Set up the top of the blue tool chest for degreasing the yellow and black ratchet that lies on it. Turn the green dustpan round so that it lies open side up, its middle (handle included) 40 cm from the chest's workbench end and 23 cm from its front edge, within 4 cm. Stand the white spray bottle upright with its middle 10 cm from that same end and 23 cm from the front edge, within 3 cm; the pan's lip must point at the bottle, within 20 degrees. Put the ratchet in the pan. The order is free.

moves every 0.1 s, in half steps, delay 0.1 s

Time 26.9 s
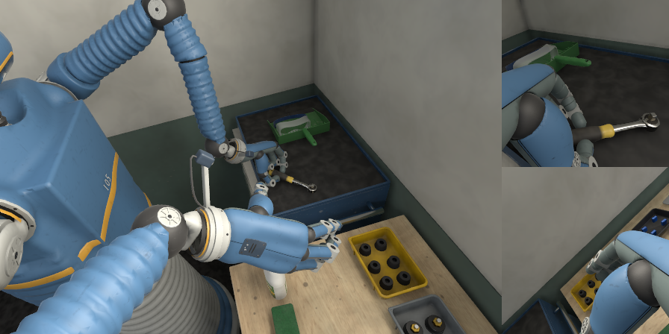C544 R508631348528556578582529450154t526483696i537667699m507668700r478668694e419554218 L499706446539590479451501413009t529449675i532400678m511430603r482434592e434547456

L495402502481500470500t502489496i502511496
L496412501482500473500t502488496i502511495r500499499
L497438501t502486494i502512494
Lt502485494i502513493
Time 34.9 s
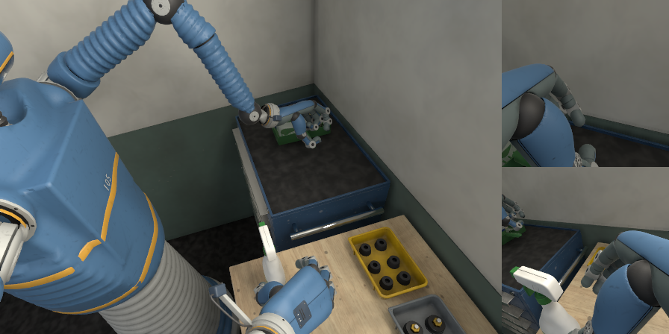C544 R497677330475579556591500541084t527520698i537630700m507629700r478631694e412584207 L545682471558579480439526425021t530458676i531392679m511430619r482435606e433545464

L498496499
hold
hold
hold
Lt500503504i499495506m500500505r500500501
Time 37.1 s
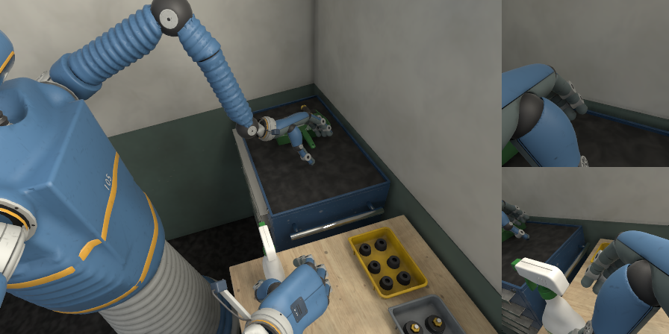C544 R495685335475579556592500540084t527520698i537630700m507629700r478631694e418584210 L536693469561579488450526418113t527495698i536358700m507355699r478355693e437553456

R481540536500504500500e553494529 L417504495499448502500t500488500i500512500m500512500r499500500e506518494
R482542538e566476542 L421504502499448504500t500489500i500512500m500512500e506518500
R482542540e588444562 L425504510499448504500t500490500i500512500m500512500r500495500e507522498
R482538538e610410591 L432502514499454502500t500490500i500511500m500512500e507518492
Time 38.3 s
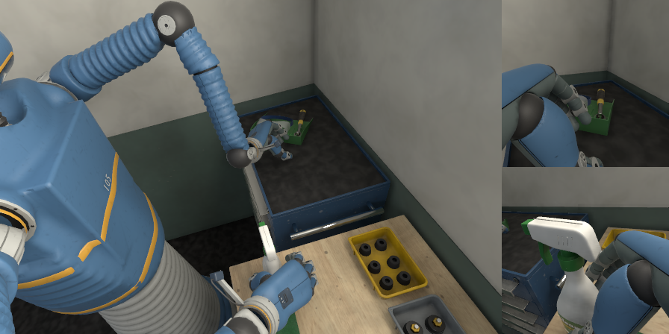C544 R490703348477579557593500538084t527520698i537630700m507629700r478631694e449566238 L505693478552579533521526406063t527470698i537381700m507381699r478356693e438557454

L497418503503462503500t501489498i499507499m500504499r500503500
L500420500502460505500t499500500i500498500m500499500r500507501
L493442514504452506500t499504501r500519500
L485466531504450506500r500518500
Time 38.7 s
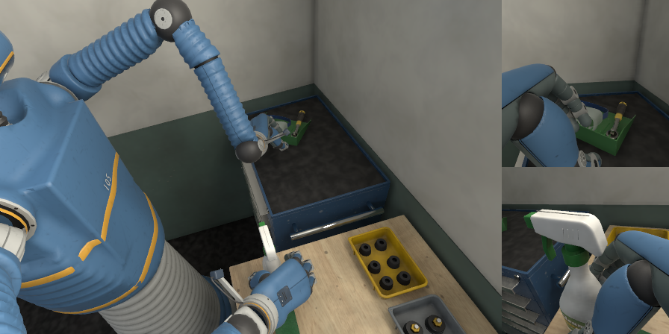C544 R489704349477579557592500538084t527520698i537630700m507629700r478631694e450566239 L503683479542579544540528413055t527465697i537385699m507383699r478361694e437554454

L476488551505448504500r500515500
L467504565505450504500
L464510574505450504500r500503500e518566515
L461512577505450504500e519572517
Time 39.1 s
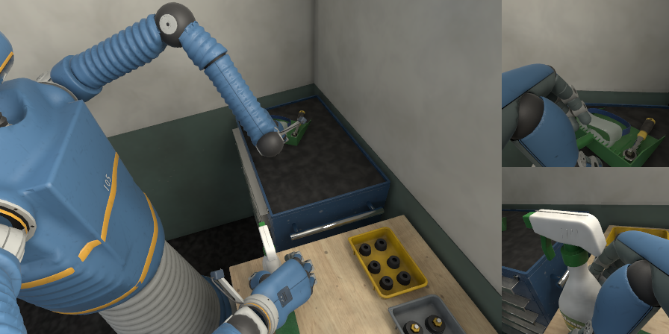C544 R489704349477579557593500538084t527520698i537630700m507629700r478631694e450565239 L498681487525579556562531428062t526469698i537381699m507381699r478379694e439561457

R495496502 L462512578505450504500e517576523
L463512576505450504500e516582527
L470512562503462503500e514574526
hold
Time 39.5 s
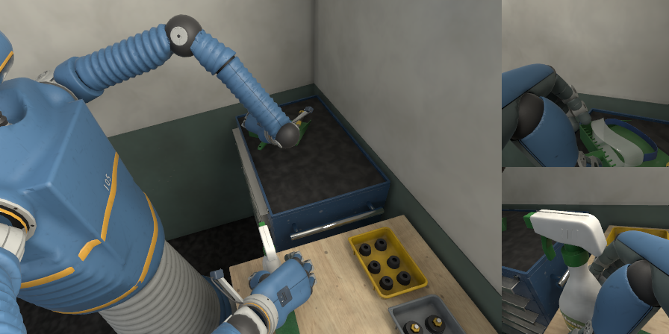C544 R489704349477579557593500538084t527520698i537630700m507629700r478631694e450565239 L493682498508578562577535446063t526470698i537381699m507381699r478380694e441569460

L488502517502492501500
hold
hold
hold
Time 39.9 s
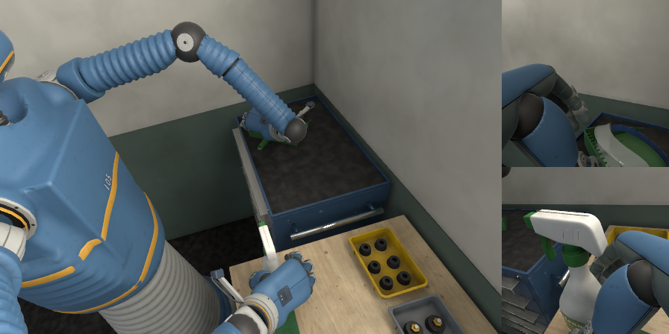C544 R489704349477579557592500538084t527520698i537630700m507629700r478631694e450566239 L490684502501578563582536455063t526470698i537381700m507381699r478380694e442573462

hold
hold
R496494505 L498498506
R494492506 L498498506
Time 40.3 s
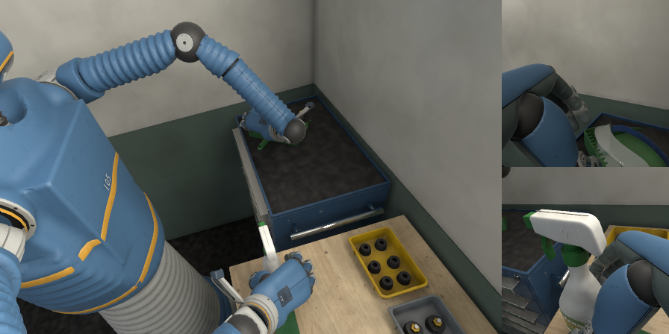C544 R489704349477579557592500538084t527520698i537630700m507629700r478631694e450566239 L490684502501577563581536455063t526470698i537381700m507381699r478380694e442573462

hold
L496498505
R494496504
hold
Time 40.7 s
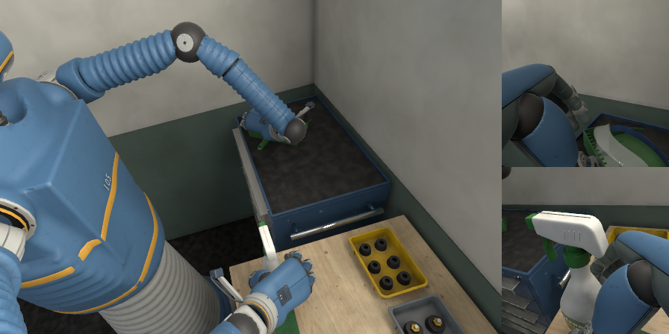C544 R489703350477579557593500538084t527520698i537630700m507629700r478631694e450565240 L490684503501577563582536455063t526470698i537381700m507381699r478380694e442573462

hold
Rt500501500i500499500m500499500r500499500 L498500499
Rt500505500i500495500m500495500r500495500 L498518493500496500500
L499540485500492500500
Rt500505500i500495500m500495500r500495500 L497560484500492500500
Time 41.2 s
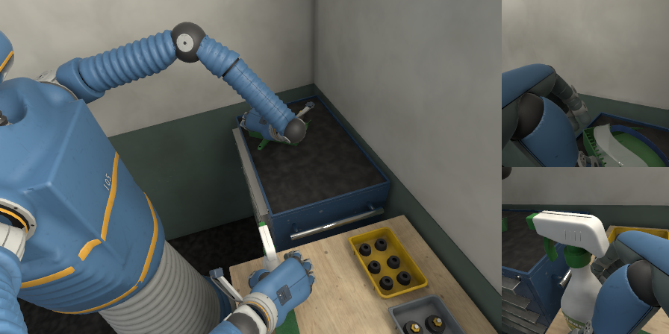C544 R489703350477579557593500538079t527522698i537627700m507627700r478628694e450565240 L490685503500577563582536455063t526470698i537381700m507381699r478380694e442576462

Rt500504500i500495500m500495500r500495500 L498570489501494498500
Rt500504500i500495500m500495500r500495500 L495566496
Rt500504500i500494500m500495500r500495500 L496556501
Rt500504500i500494500m500495500r500495500 L496536501
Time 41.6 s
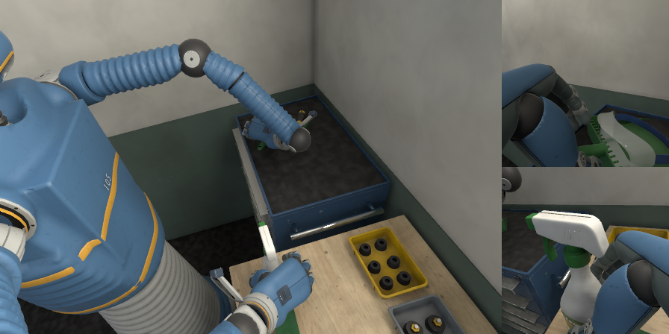C544 R489703350477579557593500538068t527527698i537621700m507621700r478622694e450565240 L490696501497577564584537459063t526470698i537381700m507381699r478380694e443588460

Rt500504500i500494500m500495500r500495500 L496518501
Rt499505500i500494500m500495500r500495500
Rt499505500i500494500m500495500r500495500
Rt500505500i500499500m500495500r500495500
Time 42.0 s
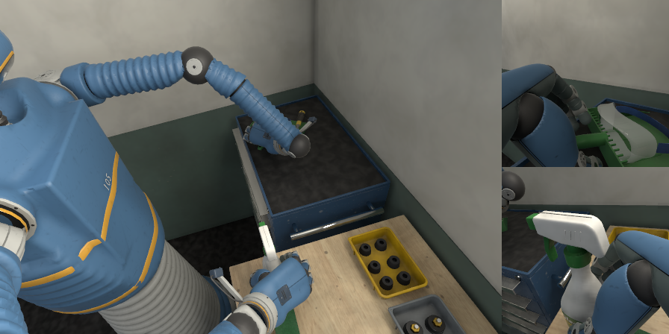C544 R489703350477579557593500538056t527532698i537614700m507614700r478616694e450565240 L490699501498577564584536459063t526470698i537381700m507381699r478380694e444589460

Rt500505500m500495500r500495500
Rt500502500i500497500m499500500r500493500
Rt501510498i500492499m500498499
R493498502t501520496i500486497m500495498 L496498501
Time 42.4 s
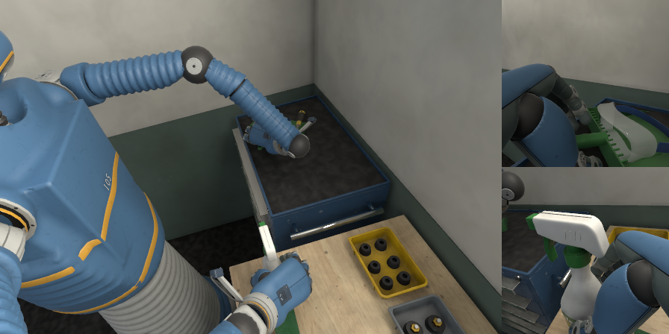C544 R489703350477579557593500538053t526534699i537614700m507612700r478610694e450565240 L490699501499577564584536458063t526470698i537381700m507381699r478380694e444589460

Rt502527494i500483496m501492498
Rt502525494m500492498
Rt502526494i499482496m500491498r500498500 L496496501
hold
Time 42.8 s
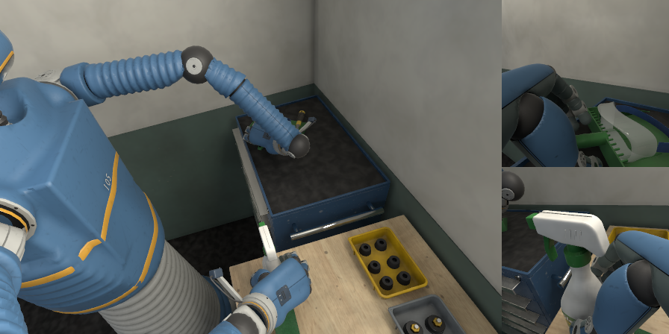C544 R489703350477579557593500538049t526537698i537612700m507612700r478607694e450565240 L490699500499577564584536458063t526470698i537381700m507381699r478380694e443589460

Rr500496499
hold
R495486502 Lt500495500i500504500m500504500r500505500
R496470505
R495444507e495454513 Li500504500m500504500r500505500
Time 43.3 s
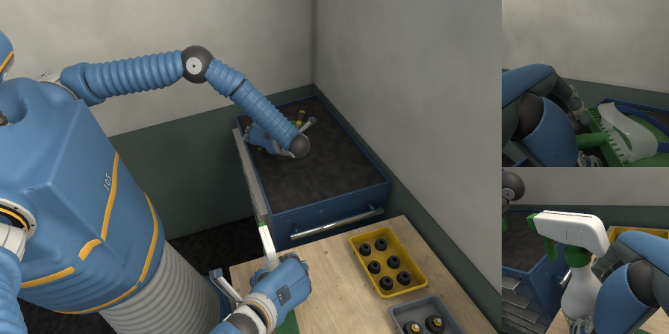C544 R488703349477579557592500538049t526536698i536612700m507611700r478606694e450564240 L490699500499577564584536458057t526466698i537384699m507384699r478384694e444589460

R498416512e487434514 Lt500496500i500504500m500504500r500505500
R498386512e468420506 Lt500496500i500504500m500504500r500505500
R499366516e448420486 Lt500496500i500504500m500504500r500505500
R498356518e433428473 Lt500496500i500504500m500504500r500505500
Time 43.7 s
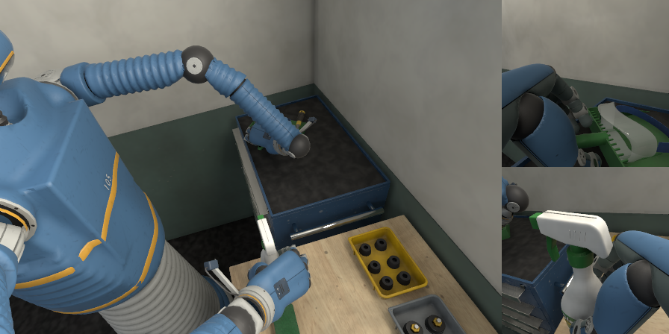C544 R489689350478579557593499537049t526536698i536612700m507611700r478606694e446551241 L490699500498577564584536459048t526462698i537389699m507388699r478389694e443589460

R497356520e428444462 Lt500496500i500504500m500504500r500505500
R496382518e439472462 Lt500495500i500504500m500504500r500505500
R495422513500498500500e459500465 Lt500495500i500504500m500504500r500505500
Re481522470 Lt500495500i500504500m500504500r500505500
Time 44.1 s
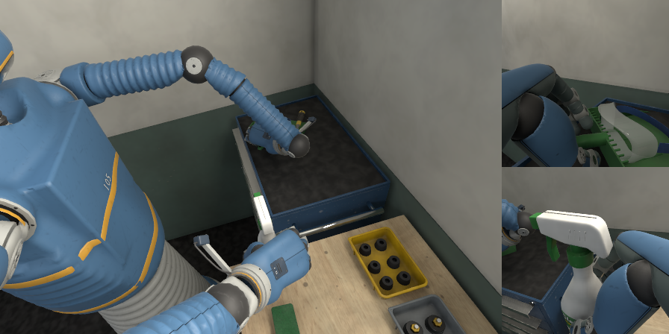C544 R489672352478579557593500537049t526536698i536612700m507611700r478606694e438540240 L490699500498577564584536459039t526458698i537393699m507393699r478395694e443589460

Re495536473 Lt500495500i500504500m500504500r500505500
Lt500495500i500504500m500504500r500505500
Lt500495500i500504500m500504500r500505500
Lt500495500i500504500m500504500r500505500
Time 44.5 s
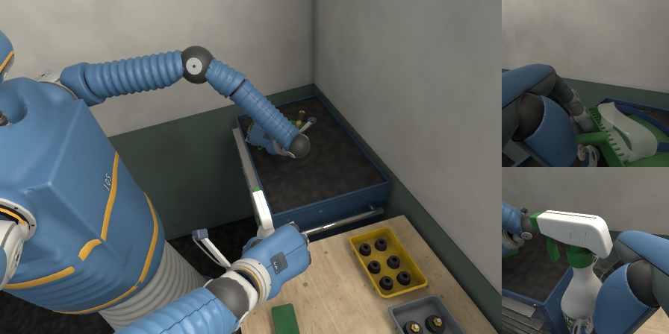C544 R489670352477579557593500538049t526536698i536612700m507611700r478606694e435540237 L490699500499577564584536458028t527452698i537398700m507398699r478401694e444589460

Lt500495500i500499500m500504500r500505500
Lt500495500i500499500m500504500r500505500
R496492505 Lt500495500m500504500r500505500
R496492505 Lt499500500m499500500r500505500
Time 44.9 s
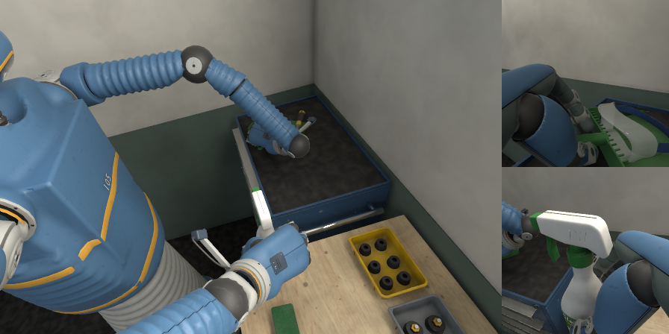C544 R489670353477579557593500538049t526536698i536612700m507611700r478606694e435540237 L490699500499577564584536458020t527446699i537398700m507402700r478408694e443589460

Lt500491497i500505499m500502499r500497500
R494492504 Lt501482494i500510497m500504498
Lt502474491i499514496m501507497
Lt502479493i499512496
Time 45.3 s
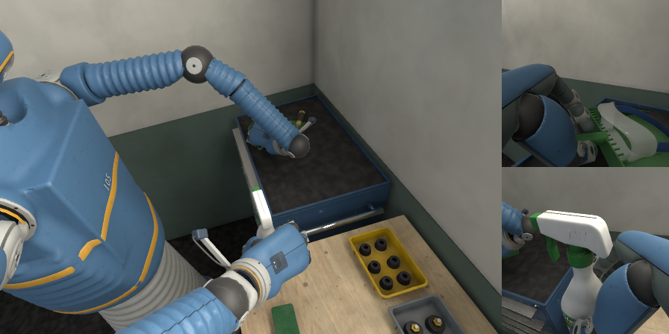C544 R489669353477579557593500538049t526536698i536612700m507611700r478606694e435540237 L490699500499577564584536458017t527444697i537400699m507402699r478405694e443589460

Lt501485496i499509498m500506498r500503499
R495492507e509520499 L496498501500502500500
R505492521500502500500e526508524 L489498501500516500500
R518490540e545492554 L483498500500530500500t501484495i500510497m501507497r500501500
R530490559498504499500m501491497e560480582 L477498507499544502500t501482494i500512496
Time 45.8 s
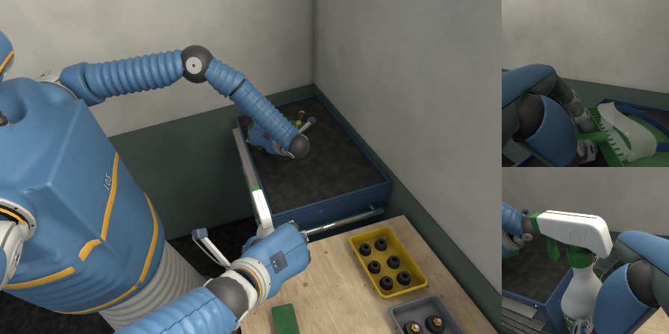C544 R489669354477579557593500537049t526536698i536612700m507611700r478606694e437539240 L490699500501577564582536455016t527443698i537399700m507402700r478407693e443585460

R538486573498504499500e567476601 L473498512497548501500t501479493i500513496m501507497
R542486580498506499500e566476610 L472498520497550501500t500478492i499514496
R546486581499508497500e562476615 L475498523497550501500r500499500
R548486582499508497500e558480615 L476498526499550502500
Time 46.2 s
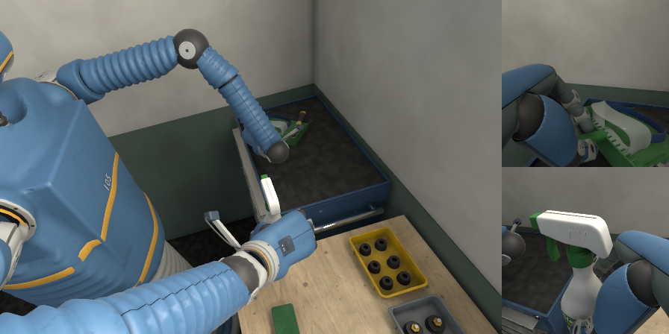C544 R496669365478579557593501536049t526536698i536612700m507611700r478606694e446534256 L488699502519577561567535435014t529442697i537400699m507404699r478407693e442572460

R548486582499508497500 L479500529499548504500
R548486580501508498500 L481502531499548504500t498481494m500508497r500503499
R548486582 L484502533499548504500
R548488582499508497500 L488502536499550504500
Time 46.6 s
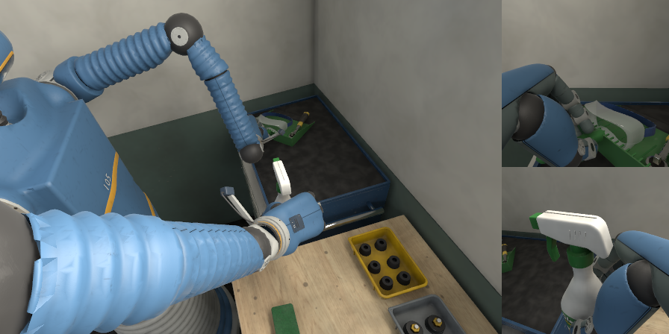C544 R504668378479579558595501532049t526536698i536612700m507611700r478606694e453531273 L486699506535576554546536419011t530440697i536401699m507404699r478408693e440564460

R548488582e537502602 L489502537499550502500
R548490582499508496500e535506601 L493502538497550501500t496482493i500513496r500499500
R550492583e534516597 L495502539497550501500
R548496580501508496500e532518596 L500502538499550504500
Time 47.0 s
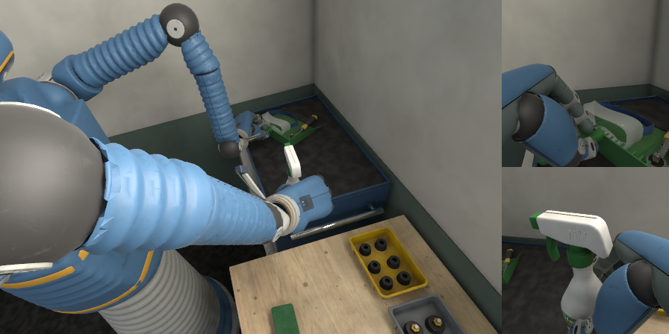C544 R511668391481579558595501530049t526536698i536612700m507611700r478606694e458530287 L486699511549576542522536409011t530439697i536401699m507404699r478409693e438559462

R548498580e531522595 L501502539499550504500
R548502580499508497500e529526593 L505502540499550502500t495482493r500501500
R548504580e529530593 L507502541499550502500
R548506580499506497500 L512502540499550502500
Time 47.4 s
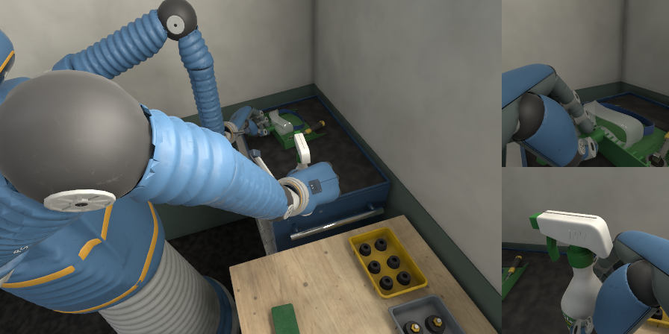C544 R519669404483579559596501527049t526536698i536612700m507611700r478606694e462533300 L487699516558577527496536407011t530439697i536401699m507404699r478409693e437557468

R549506578501506498500e522532601 L515502541499550502500
R549508578501506498500 L520502541499552502500t494482494i500513496r500499500
R550510576501506496500 L522502539499552502500
R549510578499506496500 L525502538499552502500
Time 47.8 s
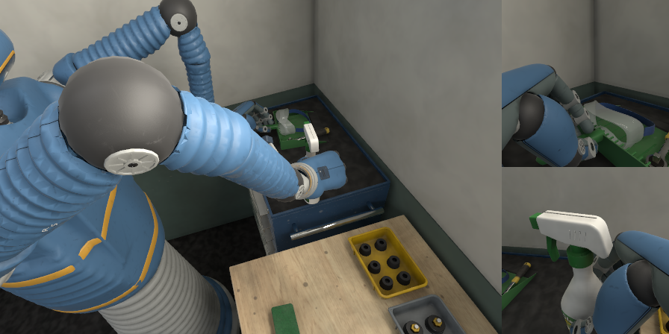C544 R527672416483579559597502526049t526536698i536612700m507611700r478606694e464537314 L491699521563577510470536412011t530440697i536401699m507404699r478409693e435558478

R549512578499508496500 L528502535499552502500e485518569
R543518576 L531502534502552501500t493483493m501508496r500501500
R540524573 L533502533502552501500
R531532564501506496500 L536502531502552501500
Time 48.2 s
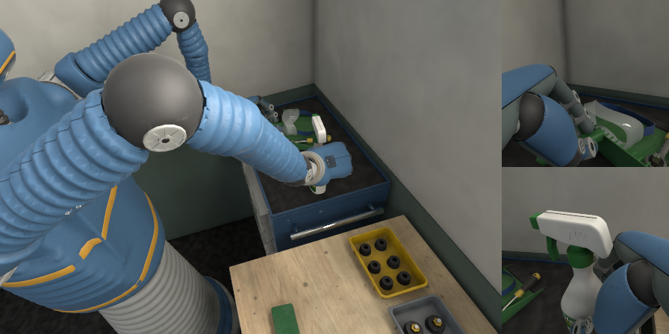C544 R534675429484579559597502524049t526536698i536612700m507611700r478606694e466543327 L495699526563577491446536424011t530439697i537401699m507404699r478409693e432559489

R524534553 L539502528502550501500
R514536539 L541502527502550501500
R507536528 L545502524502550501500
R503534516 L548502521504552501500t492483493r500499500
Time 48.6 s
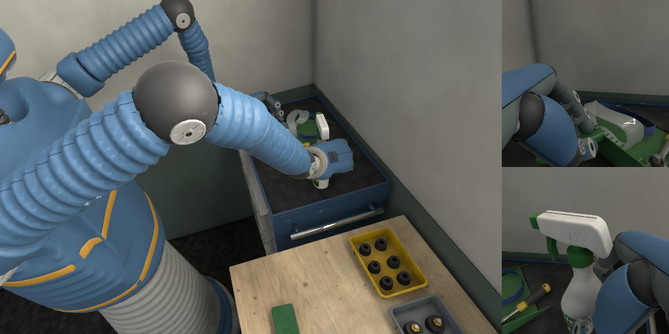C544 R538681439486578561598500522043t528539698i536607699m507610699r478606694e467549336 L502699529559576474427536441011t529440697i537401699m507404699r478409693e428563499

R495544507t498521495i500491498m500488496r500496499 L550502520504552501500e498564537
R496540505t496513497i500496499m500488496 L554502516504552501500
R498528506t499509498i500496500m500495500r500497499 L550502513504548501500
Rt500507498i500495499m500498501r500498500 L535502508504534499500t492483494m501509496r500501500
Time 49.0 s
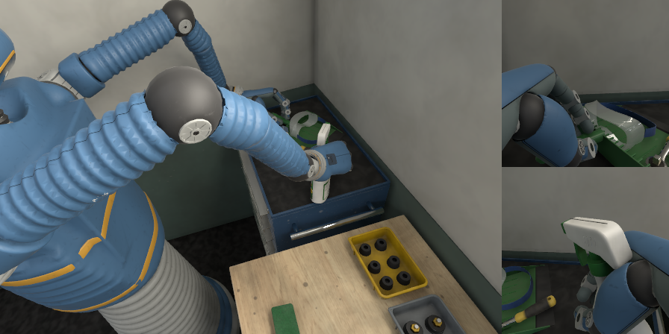C544 R538687442487578561598500522009t528561693i536593696m507598696r478603693e468554340 L509699531548577458413535465011t529440697i537402699m507403699r478408693e427571505

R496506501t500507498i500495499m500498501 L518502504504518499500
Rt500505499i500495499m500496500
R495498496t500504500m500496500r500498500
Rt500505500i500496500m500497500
